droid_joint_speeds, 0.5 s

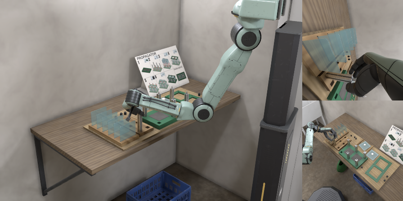R joints -31 20 88 -57 -99 16, 598 87 1006, -18 -69 -70, 97 -26 0, 29, tips 19 32 149, 30 80 150, 8 79 150, -13 49 80. Torso joints 770. Base. Camera -383 1640 1913, 46 -79 -41, -86 -50 0

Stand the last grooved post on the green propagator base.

[0.00, -0.01, -0.04, 0.01, 0.03, 0.04, 0.76, 0.000, 0.003, 0.000, 0.000, 0.000, 0.000, 0.000, -0.002, 0.000, 0.000, 0.000, 0.000, 0.000, 0.000, 0.000, 0.000]
